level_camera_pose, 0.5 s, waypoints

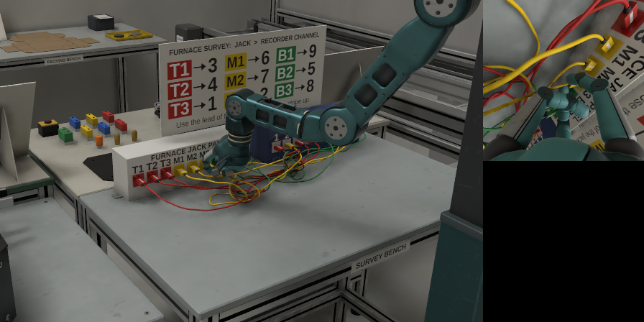R -50 675 1542, -40 72 56, -42 -69 59, 22, tips 0 29 107, 12 7 153, -12 7 152. Base. Camera 730, 1 39 92, 100 -3 0
R488669635460572556458431559022t500500500i500500500m500500500 B500500500

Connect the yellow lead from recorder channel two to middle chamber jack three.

R486668637460572556458431559022t500500499
